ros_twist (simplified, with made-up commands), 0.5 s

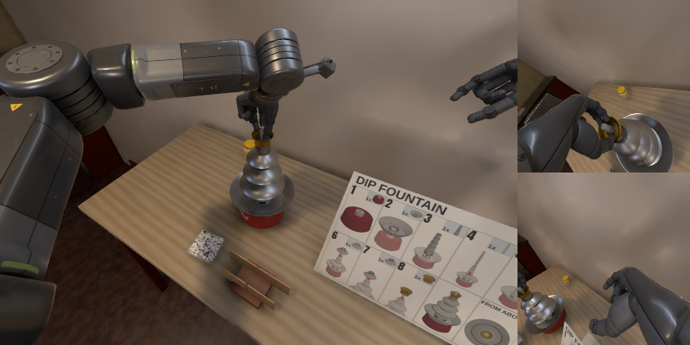R 538 -286 443, -1 67 -75, 100 2 0, 40, tips 15 8 124, 15 84 125, 6 44 74, -10 40 66, -21 39 60. L 541 100 333, 0 0 -100, -86 -52 -1, 27, tips 14 -25 124, 23 -68 125, 6 -68 125, -10 -40 66, -21 -39 60. Base. Head 11 45. Camera 72 14 661, 70 14 -70, 20 -98 0

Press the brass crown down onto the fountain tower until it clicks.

right_twist: {linear: {x: -0.002, y: 0.000, z: 0.001}, angular: {x: 0.00, y: 0.00, z: 0.00}}
right_gripper: {position: 0.040}
right_thumb: {thumb_x: 0.000, thumb_y: 0.000, thumb_z: 0.000}
right_index: {index_x: 0.000, index_y: 0.000, index_z: 0.000}
right_middle: {middle_x: 0.000, middle_y: 0.000, middle_z: 0.000}
right_ring: {ring_x: 0.000, ring_y: 0.000, ring_z: 0.000}
right_little: {little_x: 0.000, little_y: 0.000, little_z: 0.000}
left_twist: {linear: {x: -0.001, y: 0.000, z: -0.020}, angular: {x: 0.00, y: 0.00, z: 0.00}}
left_gripper: {position: 0.027}
left_thumb: {thumb_x: 0.000, thumb_y: 0.000, thumb_z: 0.000}
left_index: {index_x: 0.000, index_y: 0.000, index_z: 0.000}
left_middle: {middle_x: 0.000, middle_y: 0.000, middle_z: 0.000}
left_ring: {ring_x: 0.000, ring_y: 0.000, ring_z: 0.000}
left_little: {little_x: 0.000, little_y: 0.000, little_z: 0.000}
cmd_vel: {linear: {x: 0.000, y: 0.000}, angular: {z: 0.000}}
head: {pan: 0.00, tilt: 0.00}
